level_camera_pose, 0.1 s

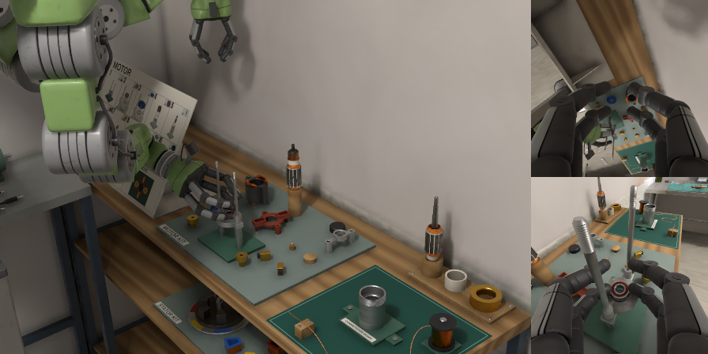R -116 818 1455, 80 41 -43, -47 0 -88, 21, tips 18 -18 146, 18 19 147, -18 19 147, -18 -19 146. L -150 589 1782, 0 100 0, 98 0 19, 21, tips 18 19 147, 18 -18 146, -18 -18 147, -18 18 147. Base. Camera 927, -2 46 89, 100 5 0
R471705614580541457453500412021t500500500i500500500m500500500r500500500 L463647696500600500598500519021t500500500i500500500m500500500r500500500 B500500500

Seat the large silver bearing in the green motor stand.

Rm500487495r500513496 Lm500500499
